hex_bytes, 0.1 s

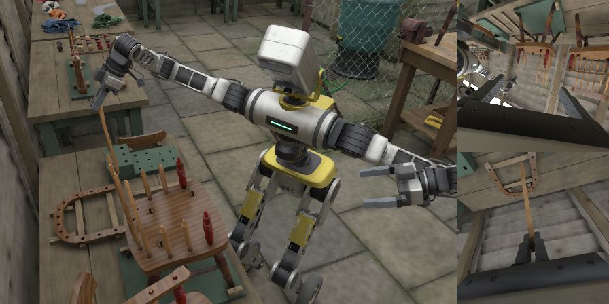R -394 559 1013, -53 82 -22, 38 1 -92, 9. L 370 615 715, -92 34 20, -21 0 -98, 110. Base. Camera 1089, 2 58 81, 100 -3 0

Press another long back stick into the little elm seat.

7CD9617C8800800800FFF800800800800800800000800800800
